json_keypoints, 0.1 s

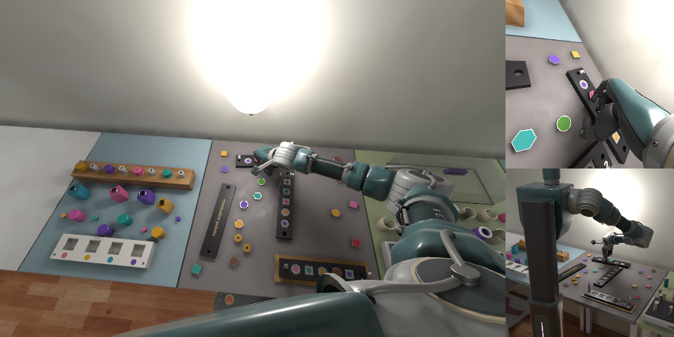R 549 -128 43, 0 0 -100, 94 35 0, 22, tips 16 21 106, 17 72 108, 7 44 74, -10 40 66, -21 39 60. Base. Camera 121 -16 752, 52 -9 -85, -17 -99 0
{"arm": {"points": [548.7, -128.7, 163.1, 529.1, -135.6, 43.0, 568.3, -121.1, 43.1], "thumb": [16.3, 21.1, 106.4], "index": [16.6, 72.2, 107.7], "middle": [6.6, 43.5, 74.0], "ring": [-9.6, 40.4, 66.4], "little": [-21.0, 38.9, 59.8]}, "base": [0.0, 0.0, 0.000]}

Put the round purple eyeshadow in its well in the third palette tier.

{"arm": {"points": [505.6, -96.5, 163.8, 485.6, -103.4, 43.9, 524.9, -88.9, 43.8], "thumb": [16.8, 21.0, 106.5], "index": [16.4, 72.3, 107.8], "middle": [6.6, 43.8, 73.3], "little": [-20.8, 38.8, 59.8]}}
